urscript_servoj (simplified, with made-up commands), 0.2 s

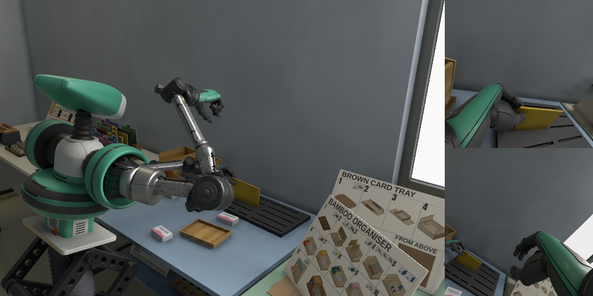R joints 89 74 -16 134 76 -98 46, 400 -268 1255, 50 0 -87, 87 1 50, 18, tips 15 30 124, 24 63 125, 7 63 125, -10 41 66, -21 39 59. L joints 63 -1 -37 39 85 -29 11, 724 -95 851, 3 -90 -43, -100 -2 -3, 0, tips 16 -40 125, 23 -55 125, 8 -54 126, -10 -40 60, -21 -40 54. Torso joints 205. Base. Camera -564 -1164 1605, 71 62 -33, 67 -75 1
right: servoj([1.5455, 1.2843, -0.2744, 2.3301, 1.3254, -1.7158, 0.8044])
right: rq_move(207)
right: set_thumb([0.015, 0.030, 0.124])
right: set_index([0.024, 0.063, 0.125])
right: set_middle([0.007, 0.063, 0.125])
right: set_ring([-0.010, 0.041, 0.066])
right: set_little([-0.021, 0.039, 0.059])
left: servoj([1.1049, -0.0153, -0.6471, 0.6747, 1.4825, -0.5107, 0.1960])
left: rq_move(255)
left: set_thumb([0.016, -0.040, 0.125])
left: set_index([0.023, -0.055, 0.125])
left: set_middle([0.008, -0.054, 0.126])
left: set_ring([-0.010, -0.040, 0.060])
left: set_little([-0.021, -0.040, 0.054])
set_torso([0.205])
set_base([0.000, 0.000, 0.0000])

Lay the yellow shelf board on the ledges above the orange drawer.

right: rq_move(206)
right: set_thumb([0.015, 0.031, 0.124])
left: servoj([1.1067, 0.0110, -0.6710, 0.7341, 1.4395, -0.5162, 0.2846])
left: rq_move(254)
left: set_thumb([0.018, -0.066, 0.113])
left: set_index([0.021, -0.043, 0.120])
left: set_middle([0.005, -0.041, 0.119])
left: set_ring([-0.010, -0.041, 0.057])
left: set_little([-0.021, -0.041, 0.053])
set_base([0.000, 0.000, 0.0004])
